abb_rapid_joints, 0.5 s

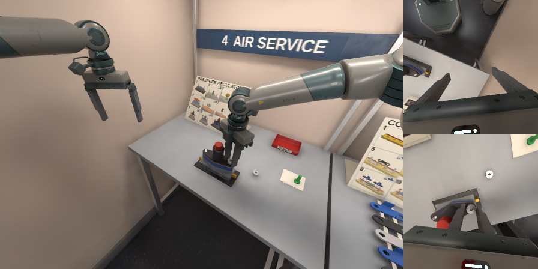R joints 114 23 -117 106 -73 68 131, 570 -83 952, 0 0 -100, -84 -54 0, 34. L joints 130 46 -122 93 117 -88 38, 611 344 1112, 0 0 -100, 0 100 0, 128. Torso joints 663. Base. Camera 143 7 1402, 80 5 -60, 7 -100 0
T_ROB_R: MoveAbsJ [113.8,23.0,-117.3,105.7,-72.5,68.0,131.1], vmax, fine, tool0;
T_ROB_R: g_MoveTo 33.6;
T_ROB_L: MoveAbsJ [130.4,46.1,-122.4,92.7,116.6,-87.9,38.3], vmax, fine, tool0;
T_ROB_L: g_MoveTo 128.0;
Set_torso [663.1];
Set_base [0.0,0.0,0.0];

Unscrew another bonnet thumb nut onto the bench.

T_ROB_R: MoveAbsJ [111.4,24.0,-114.0,105.5,-74.3,71.0,101.5], vmax, fine, tool0;
T_ROB_R: g_MoveTo 0.0;
